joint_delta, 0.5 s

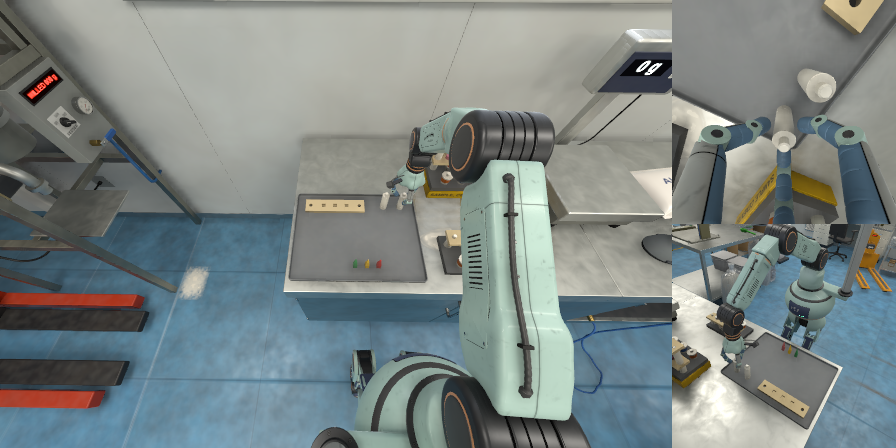R joints 2 54 73 1 46 -4, 598 -20 74, 0 0 -100, 100 2 0, 36, tips 0 -26 146, 22 13 146, -22 13 146. Torso joints 286. Base. Camera 40 212 781, 52 2 -86, 3 -100 0

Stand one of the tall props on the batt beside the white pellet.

R500515497500486500474t500509500i493496500m507497500
